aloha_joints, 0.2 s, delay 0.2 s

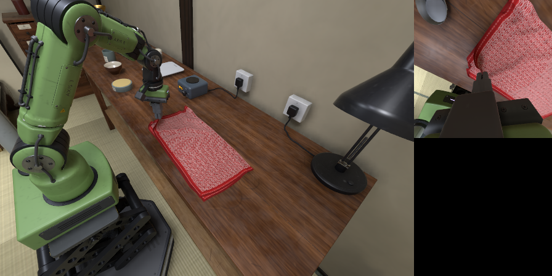R joints 15 27 43 111 26 46 -40, 376 77 842, 0 0 -100, 71 -71 0, 2. Torso joints 57. Camera 132 -516 1295, 47 56 -68, 78 -62 3
[0.268, 0.471, 0.748, 1.932, 0.456, 0.800, -0.698, 0.02, 0.057]

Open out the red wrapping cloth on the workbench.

[0.301, 0.431, 0.672, 1.936, 0.459, 0.756, -0.933, 0.00, 0.057]
